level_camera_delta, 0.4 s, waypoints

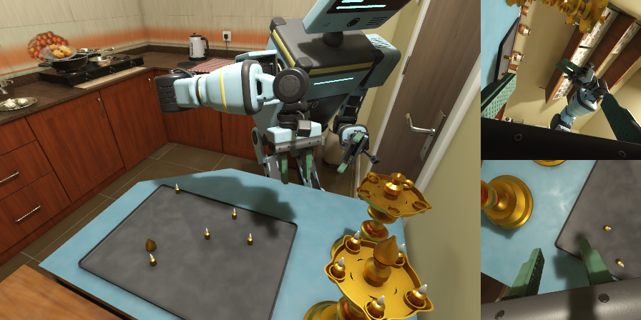R 126 358 459, 10 96 -25, -96 2 -28, 46. L 361 456 697, -56 -21 -80, 25 -97 8, 110. Base. Camera 578, -1 56 83, 100 1 0

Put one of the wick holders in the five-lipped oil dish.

R391610548482489494500 L500500500 B500500500
